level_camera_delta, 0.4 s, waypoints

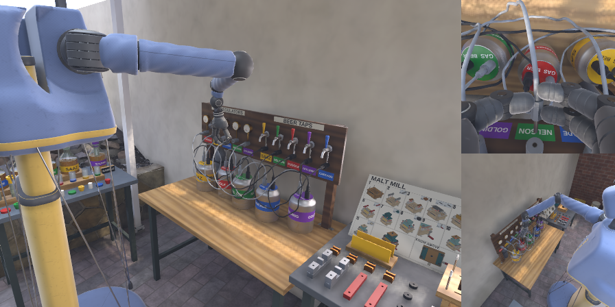R -39 486 1685, 14 98 11, -70 1 72, 4, tips 0 -16 160, 15 8 161, -15 14 161. Base. Camera 845, 1 31 95, 100 -2 0

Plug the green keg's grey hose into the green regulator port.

R507503507501499499496t500522485i500481488m500480488 B500500500
